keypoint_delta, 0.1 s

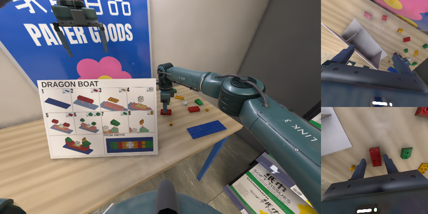R 24 376 476, 0 100 0, 1 0 100, 50. L -268 82 447, -1 100 0, 79 1 61, 110. Base. Head 3 38. Camera 424, 0 62 79, 100 0 0

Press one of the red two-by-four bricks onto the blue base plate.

R504517504497499505503499496 L500500500 B500500500
